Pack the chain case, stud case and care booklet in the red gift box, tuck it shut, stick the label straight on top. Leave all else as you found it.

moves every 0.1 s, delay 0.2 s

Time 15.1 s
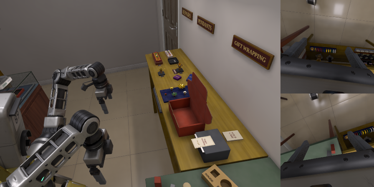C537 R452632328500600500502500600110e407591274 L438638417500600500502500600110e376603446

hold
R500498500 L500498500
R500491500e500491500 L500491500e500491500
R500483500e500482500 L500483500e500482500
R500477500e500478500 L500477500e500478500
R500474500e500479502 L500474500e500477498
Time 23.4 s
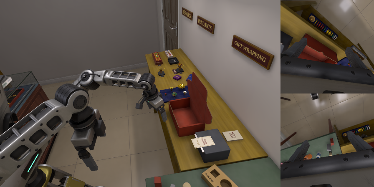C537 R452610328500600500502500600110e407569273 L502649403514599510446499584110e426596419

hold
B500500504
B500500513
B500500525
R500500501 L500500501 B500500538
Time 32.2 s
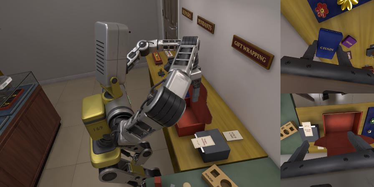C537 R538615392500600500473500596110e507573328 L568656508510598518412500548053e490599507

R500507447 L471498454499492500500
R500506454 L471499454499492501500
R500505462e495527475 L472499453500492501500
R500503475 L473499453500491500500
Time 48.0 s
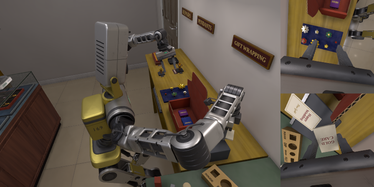C537 R569654367500600500551500586054e521598315 L530630476520595476402518489055e461597527

R456500500500519501500e484502483
R462501509500520501500
R474502523500520501500
R486503535500519500500
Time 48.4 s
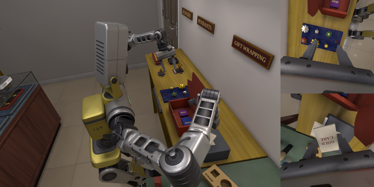C537 R549654367500600500574500567054e513601305 L530630476519595476402517489055e461597527

R493504544500519500500
R496504548500520500500e518477542
R497503550501520500500e517479546
R498503549501519500500e515483546
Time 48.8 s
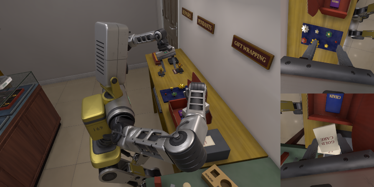C537 R543656383500600499590500543054e517595313 L530630476519595476402517489055e461597527

R499503543501517500500e511488542
R499503536501514500500
R499502523501509500500
R500500512500505500500
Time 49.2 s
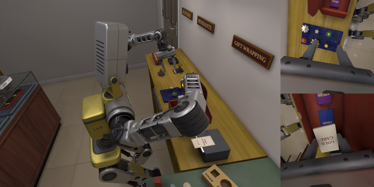C537 R543657402500600499599500517054e524587333 L530630476519595476402517489055e461597527

hold
hold
hold
R500511500
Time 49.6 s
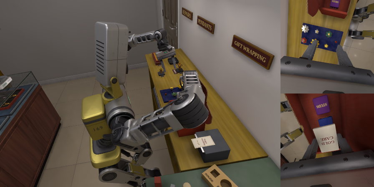C537 R543657407500600500599500510054e526586339 L530630476519595476402517489055e461597527

R500523500
R500534500
R500538500
R500531500e507509506
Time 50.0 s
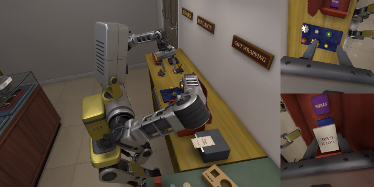C537 R543664407500600500599500510054e527588340 L530630476519595476402517489055e461597527

R500520500e504504504
R500509500
R500503500500500500510
R500500500500500500509
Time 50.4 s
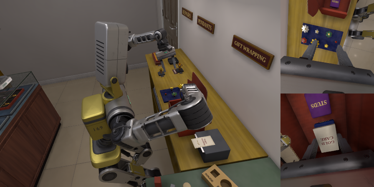C537 R543676407500600500599500510054e530592342 L530630476519595476402517489055e461597527

R500500500
hold
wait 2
R500493500 L505499493
R500484500 L511499485
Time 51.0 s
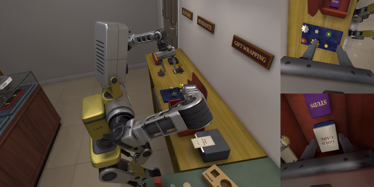C537 R543676407500600500599500510063e531592342 L530630476519595476402517489055e461597527

R500473500 L519499474
R500464499501500500493 L526499465
R501457496502500499500 L530499460
R501454492503500498500e484485482 L529498460e533488470
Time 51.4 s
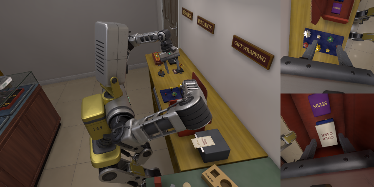C537 R543667407500600500599500510063e529590341 L536629468519595476402517489055e466594523

R500452489505499497500e481487476 L523499468e525490474
R500451486507499497500e481492470 L516499477
R501452483508499497500e481497468 L509499488
R504455482509499496500e482500469
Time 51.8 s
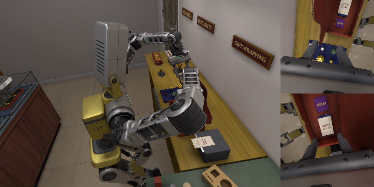C537 R543647403504600506599496511056e522584333 L547629452519595476402517489055e480590511

R510465479509499496500
R517476476508500496500 L500500500
R523490476507500496500
R525499479506500497500
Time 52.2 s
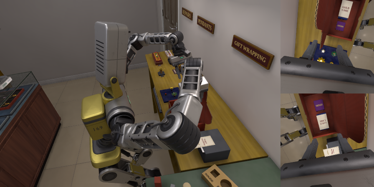C537 R546629395509598520599488511056e514585319 L548629450519595476402517489055e482589508

R518503485504500498500
R510503492
R504501497
R502500499500500500500
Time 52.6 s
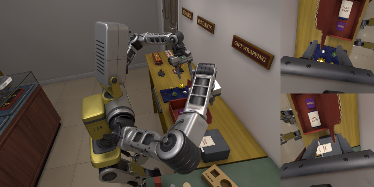C537 R554628386514595527598483510056e512592310 L548629450519595476402517489055e482589508

R500500500
hold
hold
hold
R501500501 L500500501 B499500500
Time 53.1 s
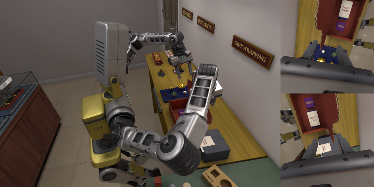C537 R555629386514595527598483510056e512592310 L548629450519595476402517489055e482589508

R502500502 L501500502 B498500499
R503500502 L503500502 B497500498
R505500502500499500500 L505500502 B495500496
R507500504 L506500503 B493500495
R508500505 L506500505500499500500 B491500493
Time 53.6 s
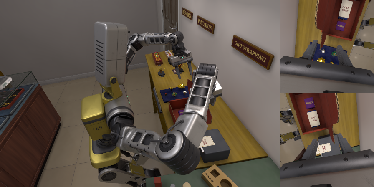C537 R555629386514595527598483510056e512592310 L548629450519595476402517490055e482589508

R510500507500499499500e503495508 L507500507 B490500492
R512500508 L509500508500499500500 B489500491
R512500509500498500500 L510500509500498500500 B488500491
R513500510 L510500510 B487500490
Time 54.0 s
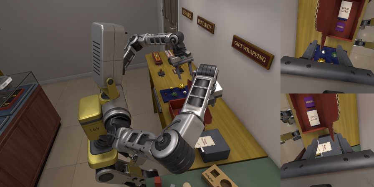C537 R554629385514595527598483509056e508591311 L548629449519595476402517491055e482590506

R515500511500498500500 L510500510500498500500 B486500489
R516500512 L511500511 B485500488
R516500513500498500500 L512501512500498500500 B484500488
R516500514500498500500 L512500513500498500500 B484501487
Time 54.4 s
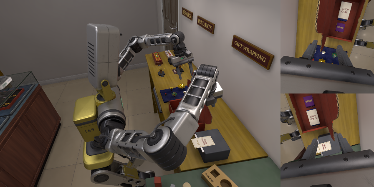C537 R554629384514595527598483509056e504590313 L549629448519595475402517491055e481591502

R517500514501498500500 L512500514500497500500 B484501487
R518500514501497499500 L512500514 B483500487
R517500513500497499500 L511500513501497500500 B483500488
R516500513500498500500 L510500513 B484500488
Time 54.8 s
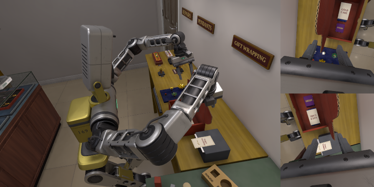C537 R554629384514595527598483508056e499590316 L549629448518595475402517492055e479593498

R516500515500498500500 L510500514500498499500 B485500488
R516500514500498500500 L511501513500497500500 B486500489
R514500513500498499500e507499519 L510500512500497500500 B487500490
R513500512500498499500 L508500512500498500500 B488500490
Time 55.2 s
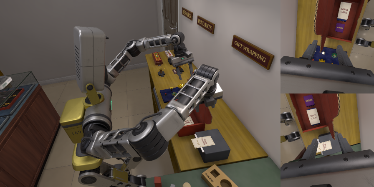C537 R554629383514595527598483508056e494590320 L549629448519595476402517492055e477594494

R512500512500498500500 L507500512500498500500 B489500491
R511500511500498500500 L506500510500498500500 B490500492
R509500510500498500500 L505500509500498500500 B491500493
R507500508 L504500508 B493500495
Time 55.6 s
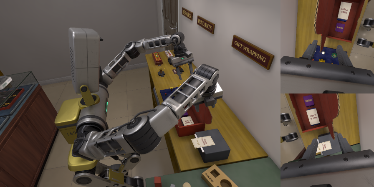C537 R554629383514595527598483509056e490591325 L549629448518595476402517491055e475595491

R506500507500499500500 L503500507500499499500 B494500496
R505500507500499500500 L502500506500499500500
R502500505500499500500 L500500505500499500500 B498500498
R501500503 L500500503500499500500
